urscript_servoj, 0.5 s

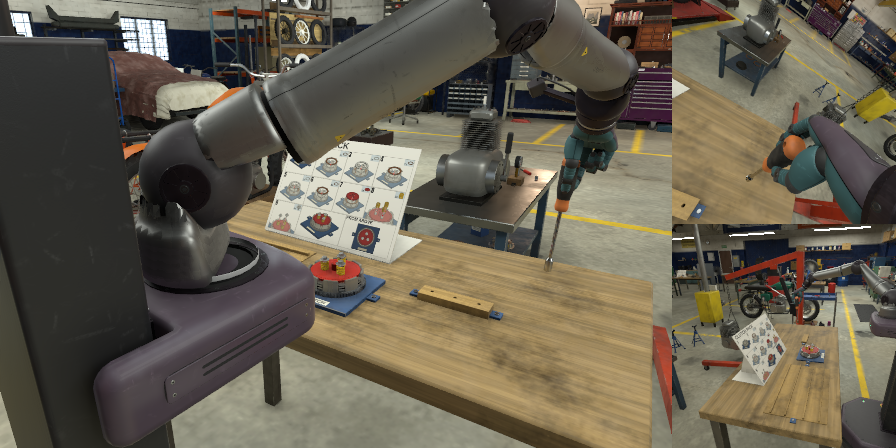R joints 48 61 49 56 -23 44 -20, 718 -225 257, -1 13 -99, 100 7 0, 24, tips 15 27 124, 24 66 126, 6 65 125, -10 43 56, -22 41 51. Torso joints 798. Base. Camera -222 -419 489, 73 59 -34, 63 -78 0
servoj([0.8383, 1.0725, 0.8616, 0.9838, -0.4088, 0.7603, -0.3421])
rq_move(191)
set_thumb([0.015, 0.027, 0.124])
set_index([0.024, 0.066, 0.126])
set_middle([0.006, 0.065, 0.125])
set_ring([-0.010, 0.043, 0.056])
set_little([-0.022, 0.041, 0.051])
set_torso([0.798])
set_base([0.000, 0.000, 0.0000])

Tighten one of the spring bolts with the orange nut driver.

servoj([0.8782, 1.1033, 0.9854, 1.0074, -0.3816, 0.8733, -0.5841])
rq_move(230)
set_thumb([0.018, 0.045, 0.119])
set_index([0.023, 0.055, 0.123])
set_middle([0.006, 0.058, 0.123])
set_little([-0.022, 0.041, 0.052])
